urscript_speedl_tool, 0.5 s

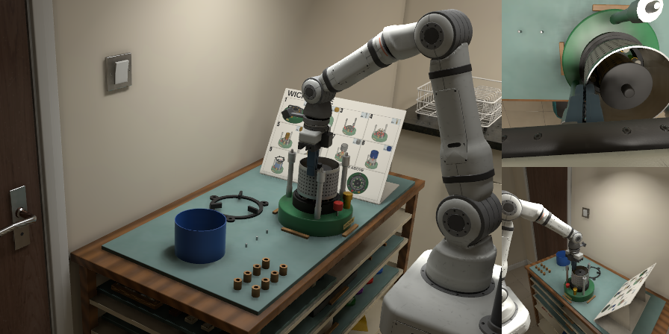R 194 632 1606, 0 100 0, 47 0 88, 2. Base. Camera 815, 2 36 93, 100 -5 0

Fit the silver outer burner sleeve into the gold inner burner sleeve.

speedl(in_tool([0.000, 0.000, 0.020, 0.00, 0.00, 0.00]), a=5)
rq_move(255)
set_base([0.000, 0.000, 0.000])
